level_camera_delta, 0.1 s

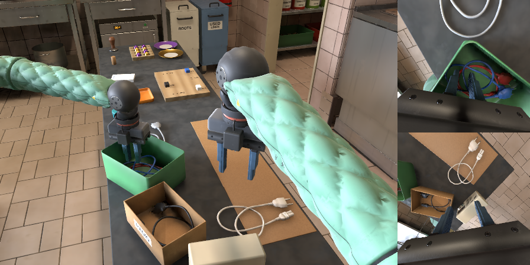R 70 424 519, 0 100 0, 91 0 -41, 50. L -211 601 799, 0 100 0, 96 0 -28, 22. Camera 645, -1 54 84, 100 2 0

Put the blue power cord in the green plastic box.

R500500500 L500492500500500500500
